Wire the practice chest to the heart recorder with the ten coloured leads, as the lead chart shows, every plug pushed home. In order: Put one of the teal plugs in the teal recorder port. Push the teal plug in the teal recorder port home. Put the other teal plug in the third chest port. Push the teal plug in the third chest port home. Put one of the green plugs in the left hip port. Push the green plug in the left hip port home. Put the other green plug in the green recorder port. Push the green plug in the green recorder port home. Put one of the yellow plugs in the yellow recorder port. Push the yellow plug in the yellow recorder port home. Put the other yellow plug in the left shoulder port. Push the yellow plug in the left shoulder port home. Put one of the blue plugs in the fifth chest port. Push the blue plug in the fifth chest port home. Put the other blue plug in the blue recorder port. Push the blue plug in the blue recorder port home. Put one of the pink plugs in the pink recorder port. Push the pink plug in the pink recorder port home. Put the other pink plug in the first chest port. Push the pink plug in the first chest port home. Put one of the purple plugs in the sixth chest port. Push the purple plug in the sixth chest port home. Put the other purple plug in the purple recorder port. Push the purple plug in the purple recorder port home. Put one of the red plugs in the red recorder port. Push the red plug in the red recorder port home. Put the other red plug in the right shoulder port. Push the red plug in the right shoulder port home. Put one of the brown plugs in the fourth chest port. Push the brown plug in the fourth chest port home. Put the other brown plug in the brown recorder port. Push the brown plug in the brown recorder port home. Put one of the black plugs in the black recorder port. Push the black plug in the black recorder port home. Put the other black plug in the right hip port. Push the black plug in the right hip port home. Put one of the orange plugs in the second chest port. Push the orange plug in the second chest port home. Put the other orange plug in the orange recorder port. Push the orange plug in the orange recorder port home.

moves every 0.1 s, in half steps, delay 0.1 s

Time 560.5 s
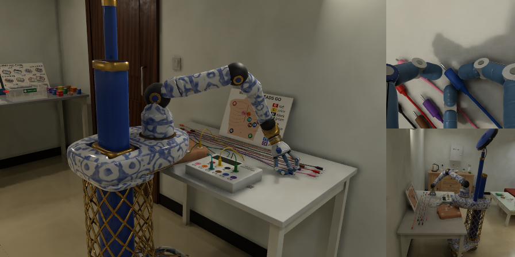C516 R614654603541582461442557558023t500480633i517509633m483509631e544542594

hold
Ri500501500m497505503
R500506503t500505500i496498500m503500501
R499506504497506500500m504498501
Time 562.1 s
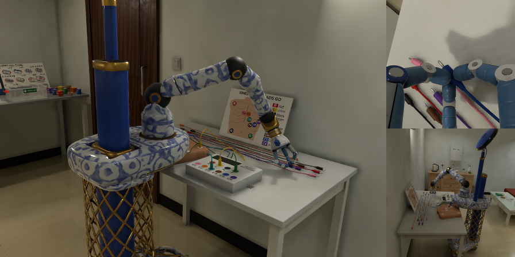C516 R612644603540582459444558559008t500491630i512505633m488505633e542536593

hold
hold
hold
R501514501
R504530504
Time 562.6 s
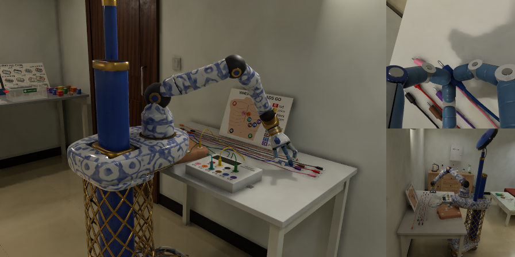C516 R612643603540582459444558559008t500491630i512505633m488505633e542535593

R507536504
R506534503
R503530503
R503524503i494498496m506499497
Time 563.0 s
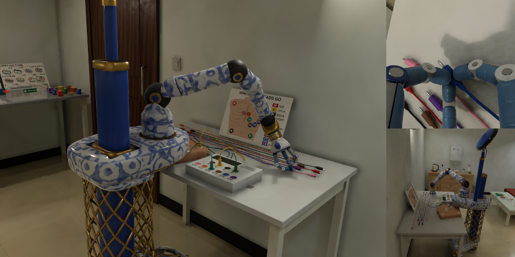C516 R613650603540582458444558559008t500491630i512505633m488505633e544540595

R501514501i498499499m502500499
R501506501t500499500i501500500m499500500
R500502500t500498500i501501500m499501500
Rt500497500i502502500m498502500
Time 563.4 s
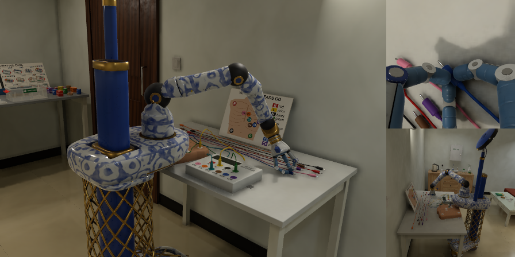C516 R614654604540582459444558559008t500491630i513505634m487504633e545543596

Rt500497500i502502500m497502500
Rt500494501i505503500m494505501
Rt500493502m494506501
Rt500494502i503503499m494507501
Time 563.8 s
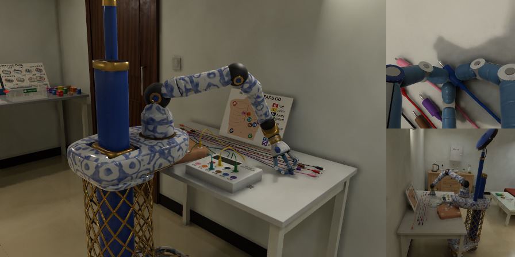C516 R614654604540582459444557559014t500487630i515507633m486505632e545543596

Rt500496501i501502499
Rm497506501
hold
hold
